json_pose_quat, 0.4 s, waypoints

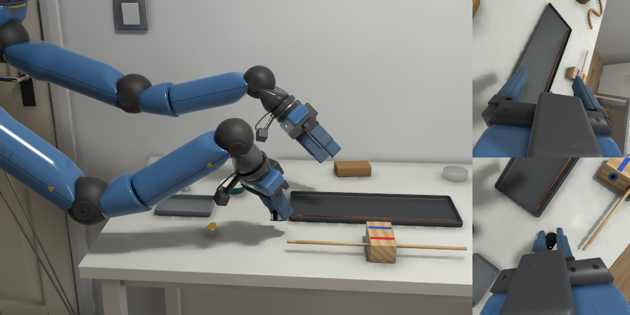R 739 -196 58, 43 31 -85, 60 -80 1, 23. L 857 -63 133, 67 -31 -67, 9 -87 49, 94. Camera 619 -1353 632, 2 93 -36, 100 -3 -2
{"right": {"position": [0.739, -0.196, 0.058], "rotation": [0.083, -0.912, -0.303, -0.265], "gripper": 0.023}, "left": {"position": [0.857, -0.063, 0.133], "rotation": [0.219, 0.906, 0.132, 0.339], "gripper": 0.094}}

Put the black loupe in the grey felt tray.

{"right": {"position": [0.609, -0.108, 0.071], "rotation": [0.085, -0.912, -0.304, -0.263], "gripper": 0.018}}
